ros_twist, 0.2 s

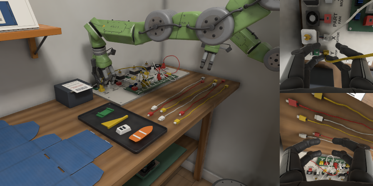R 403 -183 88, 12 12 -99, -34 94 7, 27, tips 18 -21 130, 18 22 131, -18 21 131, -18 -21 131. L 710 231 54, 9 -19 -98, -100 -2 -9, 39, tips 18 32 147, 18 -23 146, -18 -11 143, -18 6 141. Base. Camera -28 831 416, 60 -69 -41, -75 -66 1

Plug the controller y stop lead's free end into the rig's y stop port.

right_twist: {linear: {x: 0.000, y: 0.000, z: 0.000}, angular: {x: 0.00, y: 0.00, z: 0.00}}
right_gripper: {position: 0.027}
right_thumb: {thumb_x: 0.000, thumb_y: 0.000, thumb_z: 0.000}
right_index: {index_x: 0.000, index_y: 0.000, index_z: 0.000}
right_middle: {middle_x: 0.000, middle_y: 0.000, middle_z: 0.000}
right_ring: {ring_x: 0.000, ring_y: 0.000, ring_z: 0.000}
left_twist: {linear: {x: -0.004, y: 0.000, z: 0.015}, angular: {x: 0.00, y: 0.00, z: 0.00}}
left_gripper: {position: 0.074}
left_thumb: {thumb_x: 0.000, thumb_y: 0.060, thumb_z: 0.010}
left_index: {index_x: 0.000, index_y: -0.085, index_z: 0.010}
left_middle: {middle_x: 0.000, middle_y: -0.278, middle_z: 0.032}
left_ring: {ring_x: 0.000, ring_y: 0.306, ring_z: 0.039}
cmd_vel: {linear: {x: 0.000, y: 0.000}, angular: {z: 0.00}}
